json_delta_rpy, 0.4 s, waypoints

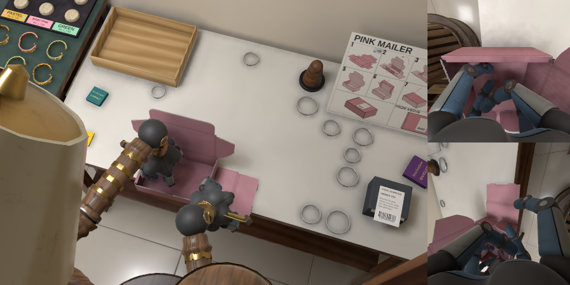R 472 -131 920, 52 -14 -84, -58 67 -47, 0, tips 0 35 122, 57 0 179, 0 35 179, -35 0 179. L 531 94 832, -1 1 -100, 69 72 0, 0, tips 0 -35 122, 30 1 183, 4 -25 174, -23 7 173. Base. Camera 54 -245 2301, 39 13 -91, 30 -95 -1

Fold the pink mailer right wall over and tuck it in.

{"right": {"position": {"x": -26.5, "y": -65.9, "z": -55.0}, "rotation": {"roll": -9.4, "pitch": -16.4, "yaw": 6.1}, "thumb": {"thumb_x": 0.0, "thumb_y": -0.2, "thumb_z": -0.9}, "index": {"index_x": -0.2, "index_y": 0.0, "index_z": 0.0}, "middle": {"middle_x": 0.6, "middle_y": 0.4, "middle_z": 0.7}, "ring": {"ring_x": 0.3, "ring_y": 0.1, "ring_z": -0.1}}, "left": {"position": {"x": -2.4, "y": 7.6, "z": -30.0}, "rotation": {"roll": -0.7, "pitch": -0.3, "yaw": 0.6}, "thumb": {"thumb_x": 0.0, "thumb_y": -0.7, "thumb_z": -0.2}, "index": {"index_x": 0.4, "index_y": -0.4, "index_z": -0.8}, "middle": {"middle_x": 0.1, "middle_y": 0.3, "middle_z": -0.2}, "ring": {"ring_x": -0.3, "ring_y": 0.6, "ring_z": -0.1}}, "base": {"forward": 0.1, "left": -0.1, "turn_left": 0.0}}
